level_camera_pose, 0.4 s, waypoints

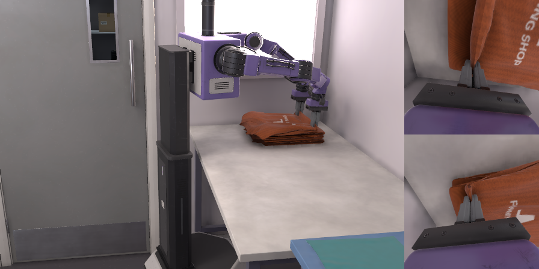R 553 652 2145, -6 100 -1, -98 -6 -17, 6. L 520 653 2348, -6 100 0, -99 -6 -16, 9. Base. Camera 744, 0 31 95, 100 -1 0
R638663786494600499402494483006 L630663837494600500401494484009 B500500500

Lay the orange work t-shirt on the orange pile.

R640664787494600499402494483005 L631665837495600500401495484008
